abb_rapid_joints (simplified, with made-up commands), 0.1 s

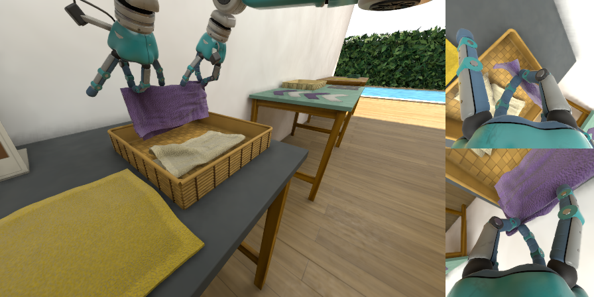R joints 85 47 -70 68 83 -62 11, 682 -204 177, 48 22 -85, 73 43 53, 0, tips 0 -8 121, 75 0 122, 0 5 119, -76 0 122. L joints 110 9 -96 53 -96 79 100, 602 -15 173, 48 23 -85, 72 46 53, 0, tips 0 7 122, 85 0 117, 0 -5 119, -75 0 122. Torso joints 396. Base. Head -25 28. Camera 161 -38 216, 80 -37 -46, -42 -91 0
T_ROB_R: MoveAbsJ [85.3,47.2,-69.7,68.3,83.4,-61.6,10.6], v10, fine, tool0;
T_ROB_R: g_MoveTo 0.0;
T_ROB_R: Set_thumb [0.0,-8.0,121.2];
T_ROB_R: Set_index [74.7,0.0,122.0];
T_ROB_R: Set_middle [0.0,5.5,119.3];
T_ROB_R: Set_ring [-75.6,0.0,121.8];
T_ROB_L: MoveAbsJ [109.7,9.0,-95.8,53.5,-95.8,78.5,99.5], v10, fine, tool0;
T_ROB_L: g_MoveTo 0.0;
T_ROB_L: Set_thumb [0.0,7.2,121.5];
T_ROB_L: Set_index [85.4,0.0,117.3];
T_ROB_L: Set_middle [0.0,-4.8,118.8];
T_ROB_L: Set_ring [-75.2,0.0,122.1];
Set_torso [396.0];
Set_base [0.0,0.0,0.0];
Set_head [-24.7,27.6];

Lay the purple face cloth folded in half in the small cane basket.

T_ROB_R: MoveAbsJ [83.8,46.7,-72.0,68.4,83.6,-59.7,10.9], v200, fine, tool0;
T_ROB_R: Set_thumb [0.0,18.6,99.3];
T_ROB_R: Set_index [74.8,0.0,121.9];
T_ROB_R: Set_middle [0.0,-27.0,86.8];
T_ROB_R: Set_ring [-75.7,0.0,121.9];
T_ROB_L: MoveAbsJ [107.0,8.4,-96.5,54.2,-96.3,76.8,101.0], v200, fine, tool0;
T_ROB_L: Set_thumb [0.0,-19.9,98.3];
T_ROB_L: Set_index [85.2,0.0,117.7];
T_ROB_L: Set_middle [0.0,26.5,87.7];
T_ROB_L: Set_ring [-74.9,0.0,122.2];
Set_torso [395.0];
